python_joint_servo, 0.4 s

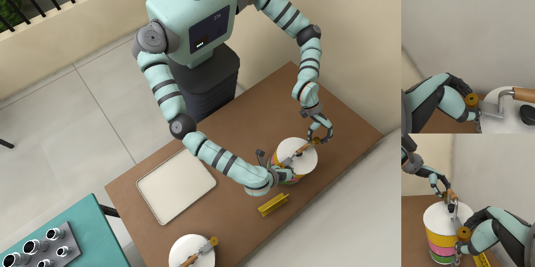R joints 67 29 -39 43 120 -78 4, 622 -94 202, -34 43 -84, 78 62 0, 34, tips 13 16 104, 17 63 106, 3 62 105. L joints 60 35 -54 88 46 -85 137, 630 94 201, 34 -43 -84, -78 -62 0, 33, tips 13 -16 104, 18 -62 105, 3 -62 105. Torso joints 291. Base. Camera 661 -436 1020, -37 22 -90, 61 79 -6
right.servo_j([1.169, 0.498, -0.673, 0.750, 2.091, -1.362, 0.068])
right.gripper.move(0.034)
right.move_thumb(0.013, 0.016, 0.104)
right.move_index(0.017, 0.063, 0.106)
right.move_middle(0.003, 0.062, 0.105)
left.servo_j([1.051, 0.608, -0.944, 1.536, 0.808, -1.484, 2.392])
left.gripper.move(0.033)
left.move_thumb(0.013, -0.016, 0.104)
left.move_index(0.018, -0.062, 0.105)
left.move_middle(0.003, -0.062, 0.105)
torso.move(0.291)
base.move(0.000, 0.000, 0.000)

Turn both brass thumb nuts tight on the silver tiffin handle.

right.servo_j([1.163, 0.504, -0.674, 0.766, 2.090, -1.361, 0.075])
right.gripper.move(0.006)
right.move_thumb(0.013, 0.028, 0.104)
right.move_index(0.017, 0.052, 0.105)
right.move_middle(0.003, 0.054, 0.105)
left.servo_j([1.052, 0.607, -0.944, 1.534, 0.808, -1.484, 2.392])
left.gripper.move(0.007)
left.move_thumb(0.013, -0.029, 0.102)
left.move_index(0.018, -0.053, 0.104)
left.move_middle(0.003, -0.055, 0.104)
